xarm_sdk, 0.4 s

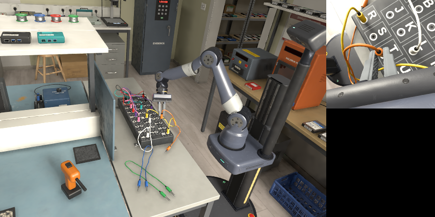R 399 -272 109, 17 56 -81, 96 -28 1, 12. Base. Camera 997 852 924, -40 -75 -52, -91 41 12
arm.set_servo_cartesian([399.0, -272.0, 109.3, 179.6, -35.9, 74.3])
arm.set_gripper_position(96)
base.move(0.0, 0.0, 0.0)

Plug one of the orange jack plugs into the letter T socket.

arm.set_servo_cartesian([399.8, -271.8, 96.2, 179.6, -35.8, 74.3])
arm.set_gripper_position(4)
base.move(0.1, 0.1, 0.0)
